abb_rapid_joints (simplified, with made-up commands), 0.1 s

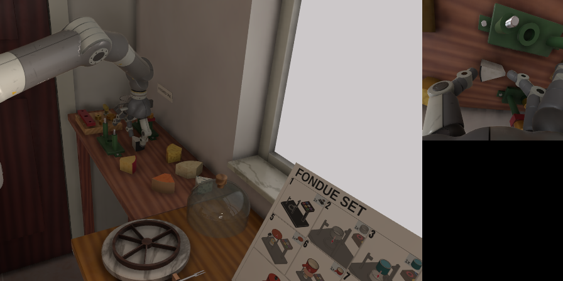R joints 6 67 39 65 -57 69 -70, 741 187 941, 1 7 -100, 11 99 7, 64, tips 0 -45 176, 30 125 157, 0 42 178, -30 125 157. Torso joints 874. Camera -80 -904 1591, 69 58 -43, 68 -73 8
MoveAbsJ [6.4,67.4,39.5,65.0,-57.2,68.8,-70.0], v10, fine, tool0;
g_MoveTo 64.3;
Set_thumb [0.0,-45.1,175.9];
Set_index [30.3,124.6,156.9];
Set_middle [0.0,42.5,177.9];
Set_ring [-30.3,124.6,156.9];
Set_torso [874.4];

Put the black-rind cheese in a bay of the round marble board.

MoveAbsJ [6.3,67.7,39.3,65.0,-57.2,68.3,-69.8], v50, fine, tool0;
g_MoveTo 55.4;
Set_thumb [0.0,-40.1,175.9];
Set_index [30.3,124.5,157.0];
Set_middle [0.0,37.5,177.8];
Set_ring [-30.3,124.5,157.0];
